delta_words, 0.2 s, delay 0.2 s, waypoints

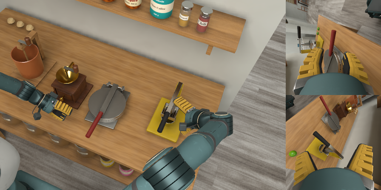R 190 899 528, -56 64 53, -30 -75 59, 87. L -282 1081 624, 80 55 -24, -55 83 6, 48. Camera 1230, 5 82 57, 100 -6 0

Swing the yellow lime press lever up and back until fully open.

R right 5 down 58 away 27 tipaway 9 ccw 12 tipright 8 close 27 L right 0 tipaway 0 close 1
